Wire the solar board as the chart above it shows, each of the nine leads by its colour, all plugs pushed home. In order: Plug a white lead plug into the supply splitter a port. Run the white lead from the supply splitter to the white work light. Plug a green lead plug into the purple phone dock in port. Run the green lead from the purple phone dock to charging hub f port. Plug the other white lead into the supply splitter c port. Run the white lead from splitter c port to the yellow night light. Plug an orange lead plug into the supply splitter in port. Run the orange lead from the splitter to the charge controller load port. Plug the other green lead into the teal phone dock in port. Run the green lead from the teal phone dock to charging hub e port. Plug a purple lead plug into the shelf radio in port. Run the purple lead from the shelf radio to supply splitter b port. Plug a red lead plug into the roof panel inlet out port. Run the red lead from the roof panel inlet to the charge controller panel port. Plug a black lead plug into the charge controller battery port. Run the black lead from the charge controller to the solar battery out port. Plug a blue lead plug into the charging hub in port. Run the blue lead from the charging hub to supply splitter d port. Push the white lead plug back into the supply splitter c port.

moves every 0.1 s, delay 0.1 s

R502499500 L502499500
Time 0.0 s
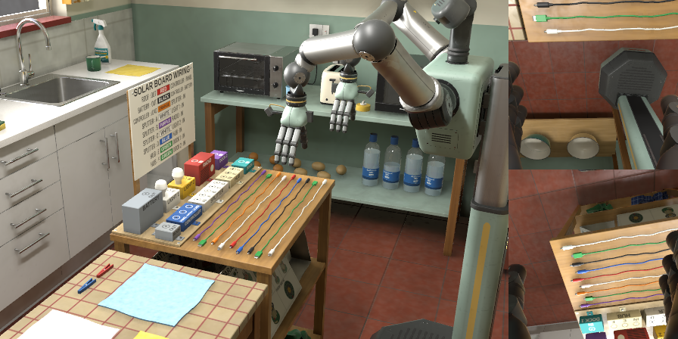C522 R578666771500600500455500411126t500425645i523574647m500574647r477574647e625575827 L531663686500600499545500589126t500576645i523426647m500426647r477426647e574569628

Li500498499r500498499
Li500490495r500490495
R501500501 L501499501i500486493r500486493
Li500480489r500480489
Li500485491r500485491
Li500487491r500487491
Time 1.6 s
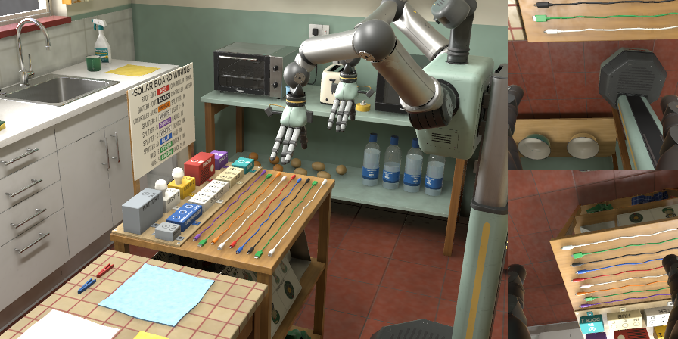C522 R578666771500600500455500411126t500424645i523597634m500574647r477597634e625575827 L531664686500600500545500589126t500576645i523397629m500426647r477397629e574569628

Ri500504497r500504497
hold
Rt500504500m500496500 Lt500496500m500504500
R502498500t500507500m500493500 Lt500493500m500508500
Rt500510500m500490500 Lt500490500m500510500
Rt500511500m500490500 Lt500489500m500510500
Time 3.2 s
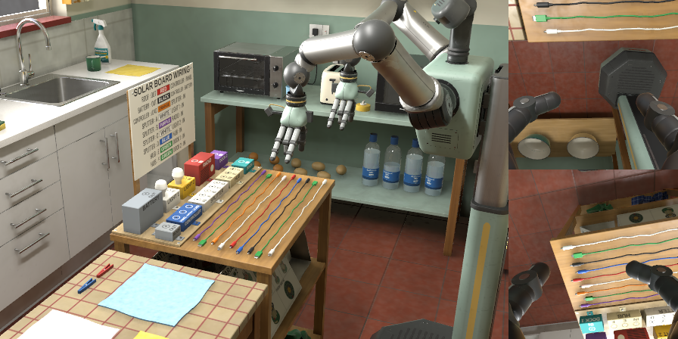C522 R578666771500600500455500411071t500449645i523603629m500537639r477603629e625575827 L531664686500600500545500589071t500551645i523397629m500463639r477397629e574569628

Rt500509491m500490498 Lt500491490m500510498
Rt500509488m500490499 Lt500490488m500510500
Rt500509489m500495500 Lt500490489m500505500
Rt500509493m500495500 Lt500491493m500505500
Rt500508497m500496500 Lt500492497m500504500
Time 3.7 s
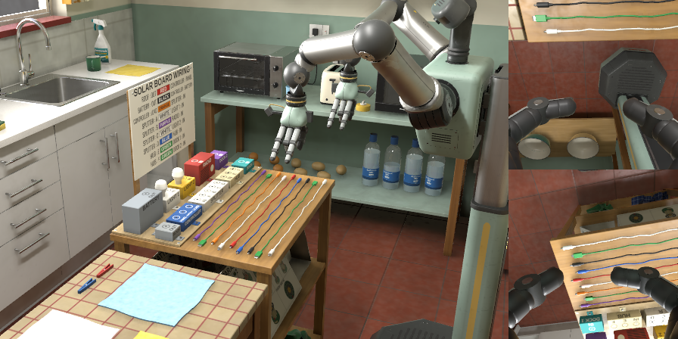C522 R578666771500600500455500411039t500466632i523603629m500522631r477603629e625575827 L531664686500600500545500589038t500534632i523397629m500478631r477397629e574569628

Rt500507500 Lt500493500
Rt500506500 Lt500494501
Rt500506500 Lt500494501
hold
Rt500504500 Lt500496500
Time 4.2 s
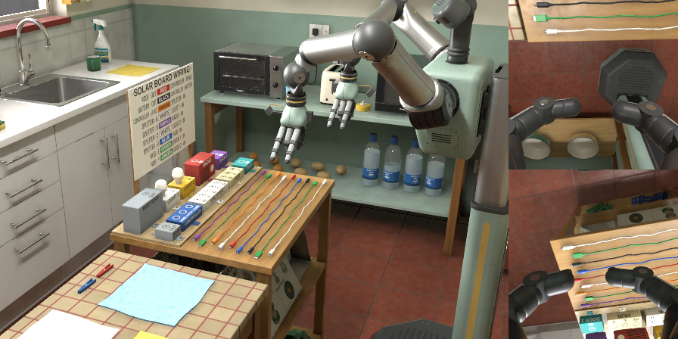C522 R578666771500600500455500411026t500474629i523603629m500518631r477603629e625575827 L531664686500600500545500589026t500525629i523397629m500482631r477397629e574569628

Rt500499500m500499500 Lt500499499m500502499
Rt500502499i500499501m500494498r500499501 Lt500497497i500503502m500507496r500503502
Rt500501500i500500499m500501500r500500499 Lt500498500i500501500m500499500r500501500
Rt500502499m500499499 Lt500498500i500499499m500498501r500499499
Rt500502500m500503501 Lt500499501
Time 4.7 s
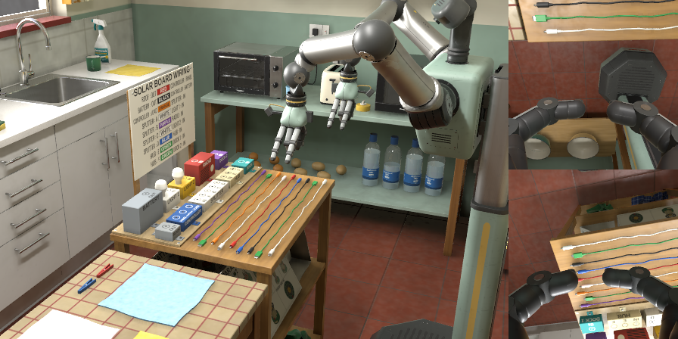C522 R578666771500600500455500411019t500478629i523602629m500515630r477602629e625575827 L531664686500600500545500589017t500521628i523400631m500486629r477400631e574569628

Ri500504497r500504497
Ri500504496r500504496
hold
Ri500501499r500501499 L502498500
R503499501 L503498501
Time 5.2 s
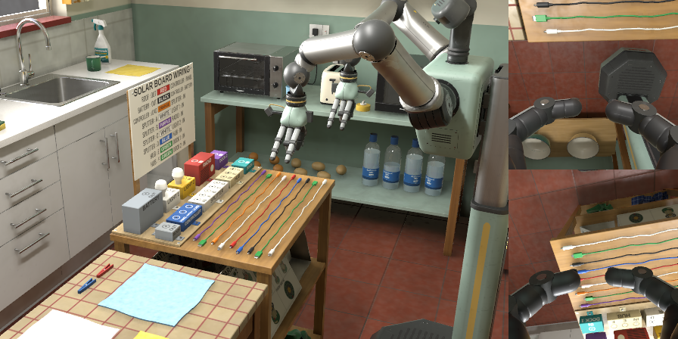C522 R578666771500600500455500411020t500480629i523602629m500518631r477602629e625575827 L531664686500600500545500589020t500520629i523397629m500482631r477397629e574569628

L503498501
hold
hold
hold
R501497501 L502497500
R501491501e500492500 L502491500e499492502
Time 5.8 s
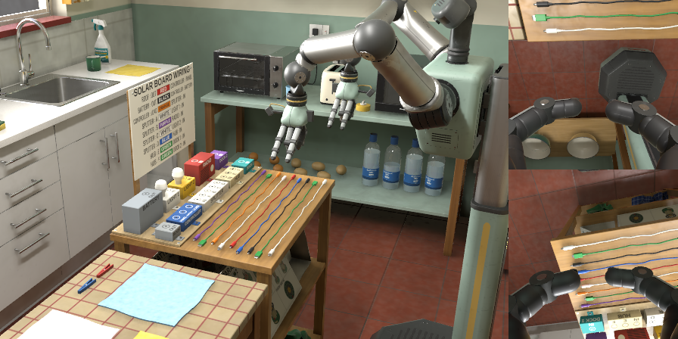C522 R579665772500600500455500411020t500480629i523603629m500518631r477603629e625575827 L531663686500600500545500589020t500520629i523397629m500482631r477397629e575569628

R502484500e499484500 L502483501e498484502
R502478500e499479500 L502477501e498478502
R502473500e500478500 L502473500e500476502
R502473501e501477500 L501473500e500476502
R502477501e500479500 L502477500e499478502
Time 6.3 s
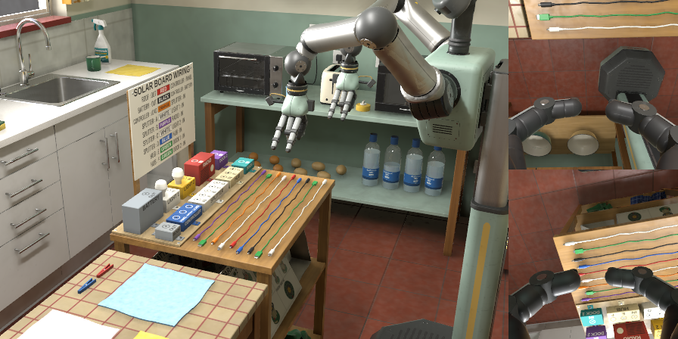C522 R579656772500600500455500411020t500480629i523603629m500518631r477603629e626566827 L531653686500600500545500589020t500520629i523397629m500482631r477397629e575560628

R501478500e499479499 L502477500e499478502
R501480500e499481499 L501479501e498480502
R501480500e499481500 L501480501e498480502
R502480501e499481500 L502480500e498480502
R502480501e499481500 L502479500e498480502
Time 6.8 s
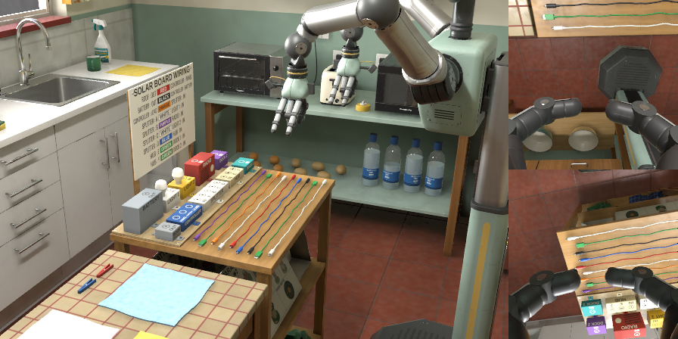C522 R579644771500600500455500411020t500480629i523603629m500518631r477603629e626554827 L531642686500600500545500589020t500520629i523397629m500482631r477397629e575549628

R502484501e498483500 L502483501e497482502
R502491500e497489500 L502491501e496487502
hold
L501499500
hold
